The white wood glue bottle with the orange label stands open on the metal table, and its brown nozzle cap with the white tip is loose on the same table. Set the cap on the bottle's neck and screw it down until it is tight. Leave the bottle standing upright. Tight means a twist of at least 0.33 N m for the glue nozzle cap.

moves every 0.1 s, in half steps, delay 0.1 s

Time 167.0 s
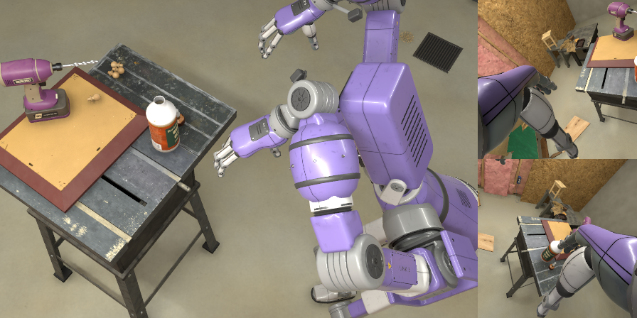C559 R537747471500600500402500479096t515488623i521606624m504606625r487607622e596750518 L514747399500600500598500521096t515512623i521394624m504394625r487393622e558730339

hold
R500504500 L500506500e492510502
R497516499e496516500 L497516499e479532503
R497530499e491530500 L496532500e470554506
R497542499e489544501 L496544500e468566507
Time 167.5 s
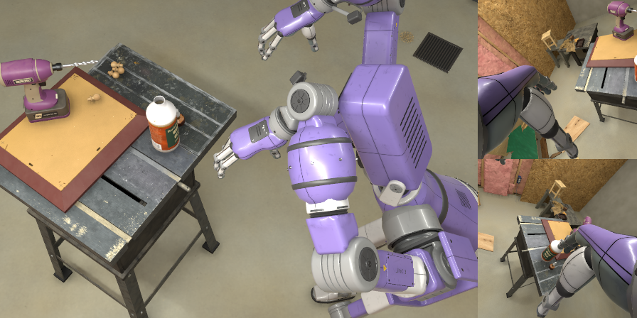C559 R537750471500600500402500479096t515488623i521606624m504606625r487607622e596751518 L514750399500600500598500521096t515512623i521394624m504394625r487393622e556733339

R498552501499500498500e487554504 L500554500499500498500e470568503
R500554500e487556504 L500554500e479558499
R500548500e490550503 L500548500e490546498
R500546500e492550502 L500546500e494542496
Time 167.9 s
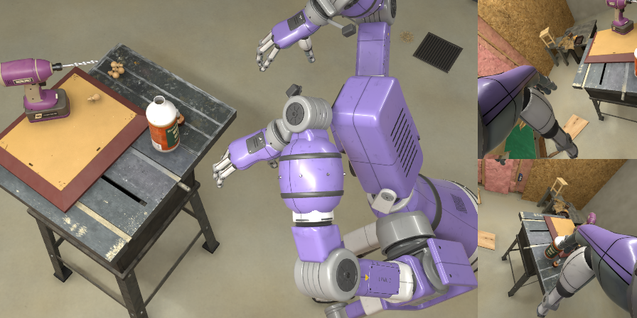C559 R536760471501600500402500479096t515488623i521606624m504606625r487607622e594761519 L513760399501600500598499521096t515512623i521394624m504394625r487393622e551746339

R500544500e492546502 L502542499e496540495
R500542500e492546502 L500542500e496538495
R500542500e492544502 L500542500e496538497
R500540500e493544499 L500540500e496538497
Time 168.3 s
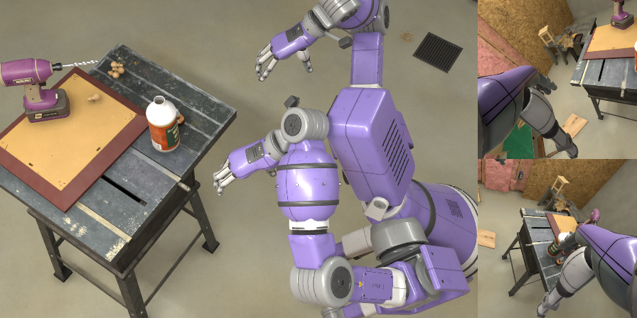C559 R536769471500600500402500479096t515488623i521606624m504606625r487607622e592771519 L513769399501600500598499521096t515512623i521394624m504394625r487393622e549755338

R501544502e491548500 L500542500e495540498
R501542502e492548502 L500542500e495540498
R502544499e492548502 L503542501e496538495
R502536499501500502500e495540498 L503536501e497534499
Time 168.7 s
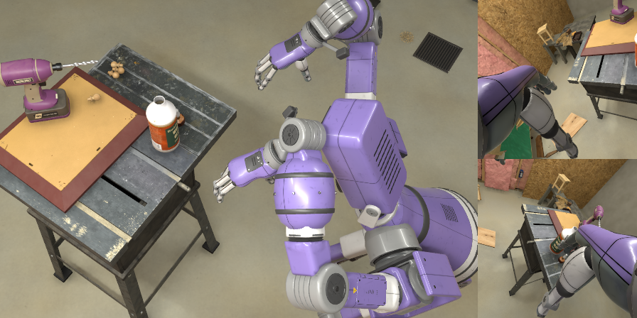C559 R536778471500600500402500479096t515488623i521606624m504606625r487607622e590782520 L514778399501600500598499521096t515512623i521394624m504394625r487393622e548763338

R503524501e498532496 L503524501e501528502
R503508501 L503508501501500502500
hold
hold
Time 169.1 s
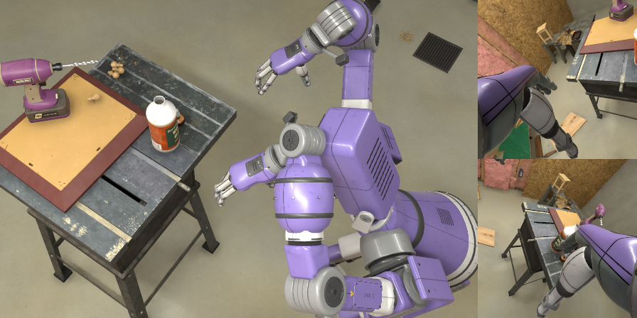C559 R537782471499600500402499479096t515488623i521606624m504606625r487607622e590788519 L514782399500600500598500521096t515512623i521394624m504394625r487393622e548768338

hold
hold
R482510509500494500500t500502501i500498501m500497500r500497500 L487512509510500502500e499506489
R464518518502486499500t500508501i500492501m500492500r500492500 L470524517523502502500e495514476
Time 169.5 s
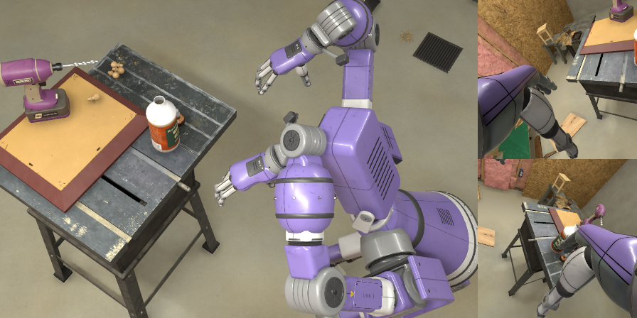C559 R537782471499600500402499479096t515488623i521606624m504606625r487607622e590788519 L514782400500600501598500521096t515512623i521394624m504394625r487393622e548768338

R440526527501478497500t500511501i500489501m500488500r500488500 L452538526536502505500e481534467
R425530533501472497500t500512500i500487500m500488500r500488500 L442546531546502507500e470554461
R417536539503468496500t500512500i500489500m500488500r500488500 L437552535550502507500e459578462
R411538541503468496500t500506501i500498500m500498500r500494500 L436554538553504508500e456592464
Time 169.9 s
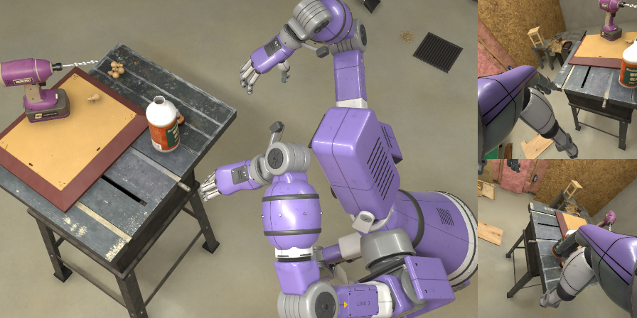C559 R524787477501600501407501463076t515501624i521591625m504593625r488593622e582793521 L504790406496596527598499519096t515512623i521394624m504394625r487393622e545774332

R411538541503468496500t501521499i500489500m500493499r500495500 L434556539551504508500e460596468
R409536542502466499500t500503500i500497500m500496500 L434556539553502508500e468594471
R413536541502466499500t500513499i500492500m500494500 L436556538553502508500e474598475
R411538541502466499500t499493500i500502500m500499501 L434556539553502508500e479602479
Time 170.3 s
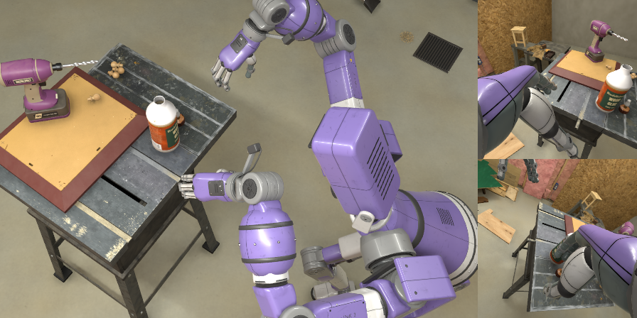C559 R506795485503600502419504442055t515514624i521583626m504585625r488586622e574795521 L490800415492580559599497516096t515512623i521394624m504394625r487393622e537792326

R412536539504468498500 L434558539551502508500e483602488
R410536540504468500500t500492500m500501500 L434556539551502508500e485608501
R410538540502466499500 L435560541553502508500e489618510
R415540540502466499500 L434558543553502508500e493610521
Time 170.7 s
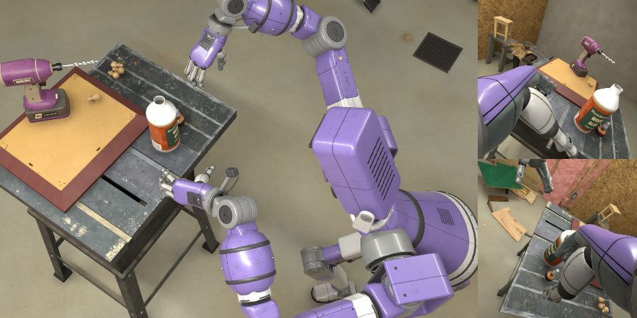C559 R488803494504600505435507424061t515509624i521585626m504585626r488586622e565787516 L477811424490554584599498513096t515512623i521394624m504394625r487393622e533813324

R418548538502468499500 L436558547553502508500e498602532
R424558535504468498500 L439558552553502508500e501608551
R434570530503478501500 L446556558551502508500e506610571
R451578522503490501500 L453552563548500507500e509602587
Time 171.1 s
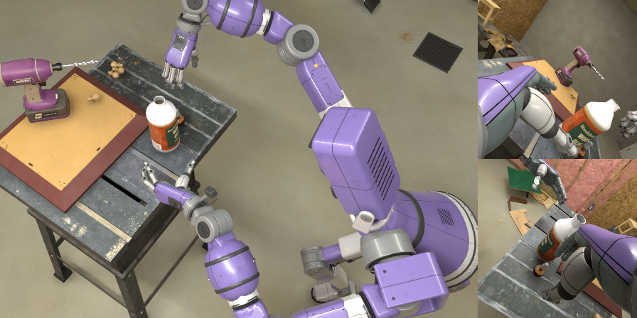C559 R471813501505600507454509412061t515509624i521585626m504585625r488586622e547784505 L464821435491520598599498510096t515512623i521394624m504394625r487393622e532835330

R474568515 L467540565531500505500
R488554508 L481530561515500504500
R496530502 L491514536505498502500e500510540
Le499504516
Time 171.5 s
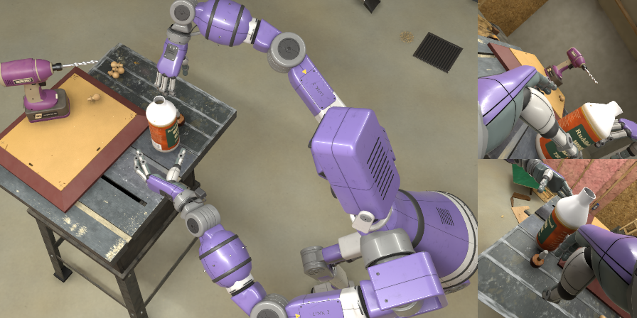C559 R466826503505600508456509411061t515509624i521585626m504585625r488586622e540789503 L458828447491501600600500509096t515512623i521394624m504394625r487393622e533848345

hold
hold
L501494520
L502490539e493484530
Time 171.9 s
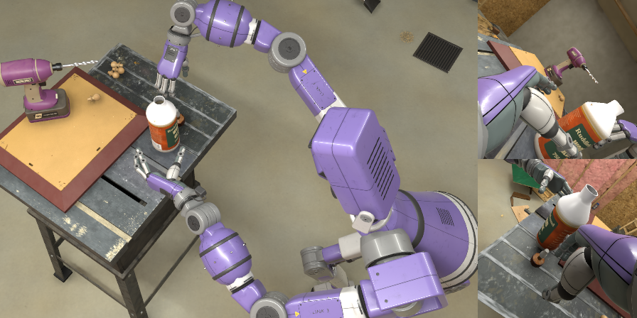C559 R466826503504600508455509411061t515509624i521585626m504585625r488586622e540790504 L458828448490500600600500510096t515512623i521394624m504394625r487393622e533849347

L500488560e489472546
L499490572e491468558
L497494580e494468570
L496498578e498468572
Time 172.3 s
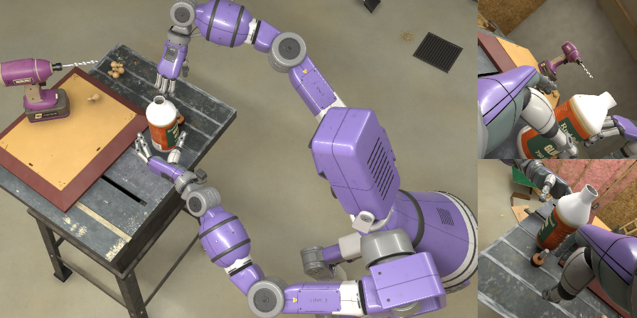C559 R466826503504600508455509411061t515509624i521585626m504585625r488586622e540790504 L458826461490500600600500510096t515512623i521394624m504394625r487393622e531844356

L494500565e500470564
L494500552e504474554
L496500533e503482538
L499500521e503488523
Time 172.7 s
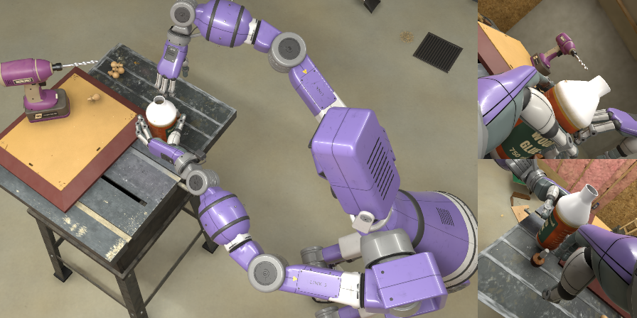C559 R466826503504600508455509411061t515509624i521585626m504585625r488586622e540790504 L457826473491500600600500509096t515512623i521394624m504394625r487393622e531838369

L498500510e502494513
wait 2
R500500500
Lt500498501i500502501m500503500r500503500
Lt500496501i500505501m500505500r500505500
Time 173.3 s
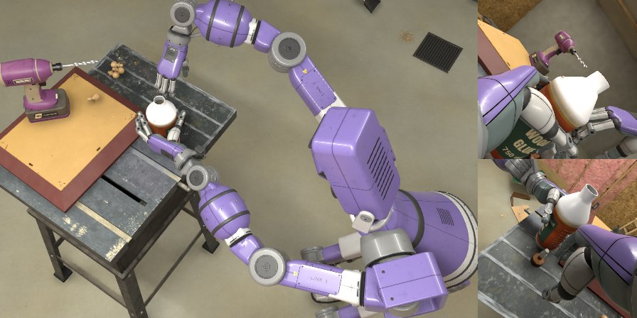C559 R466826503504600508455509411061t515509624i521585626m504585625r488586622e540790504 L457826475490500600600500510096t515512623i521394624m504394625r487393622e532836373

Lt500496501m500505500r500505500
Lt500494501i500506500m500505500r500505500
Lt500494500i500505500m500505500r500505500
Lt500498500i500505500m500505500r500505500
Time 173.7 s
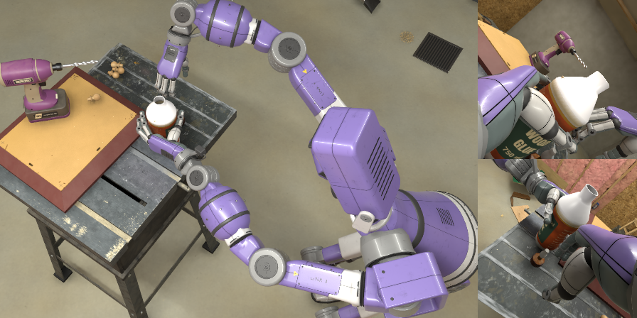C559 R466827503504600508455509411061t515509624i521585626m504585625r488586622e540790504 L457826475490500600600500510090t515506624i521402625m504400625r488400622e532836372

L500500500t500502500i500505500m500505500r500505500
Li500505500m500505500r500505500
Li500505500m500505500r500505500
Li500505500m500505500r500505500
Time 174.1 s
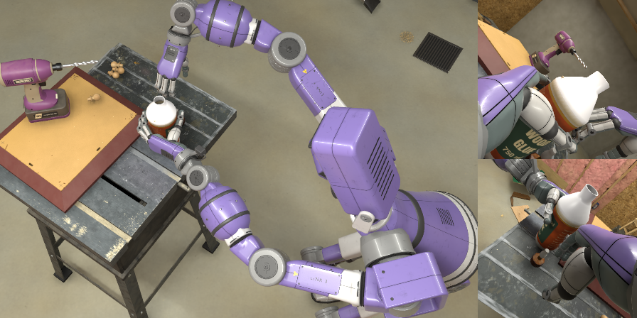C559 R466827503504600508455509411061t515509624i521585626m504585625r488586622e540790504 L457826475490500600600500510085t515507624i521408625m504407625r488407622e532836372

Li500505500m500505500r500505500
Li500505500m500505500r500505500
Li500501500m500505500r500505500
Li500499500m500505500r500505500
Lm500505500r499500500
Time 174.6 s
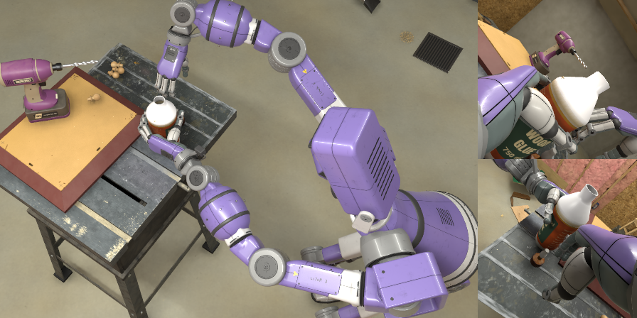C559 R466827503504600508455509411061t515509624i521585626m504585625r488586622e540790504 L456826475490500600600500510080t515508624i521412625m504415625r488414622e532836372

Lt500482503i500511500r500502500
Lt501462502i500521499m500509499r500505500
Lt502448497i499528496m500514497r501508500
L499498498m500515497
L498484483500506500500t501456496i499529495m500516496r501509499
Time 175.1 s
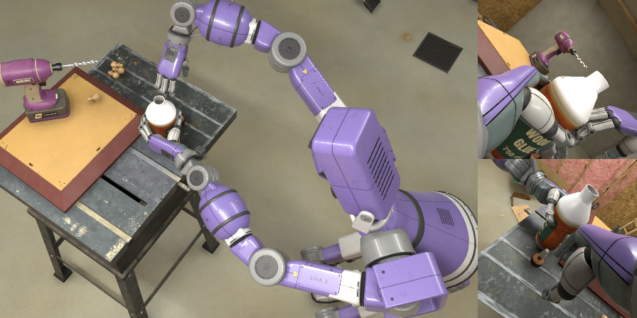C559 R466827503504600508455509411061t515509624i521585626m504585625r488586622e540790504 L457826475490500600600500510069t516498626i521414625m504415626r487413622e532836372

L501468462500514500500
L502468428500528500500
R501500497 L503478403500536500500
R498502483 L499490398500534500500
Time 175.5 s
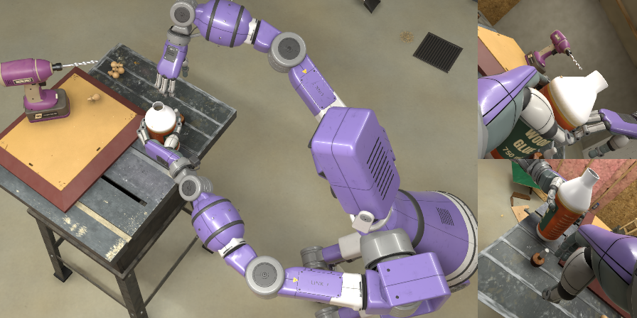C559 R466827504504600508455509411061t515509624i521585626m504585625r488586622e540790504 L458822466503500600600500497068t515497625i520415625m503415625r487414622e528828363

R495506467 L499492416499528498500
R493508450 L501496453497518499500
R493510441
R493510445 L502498499
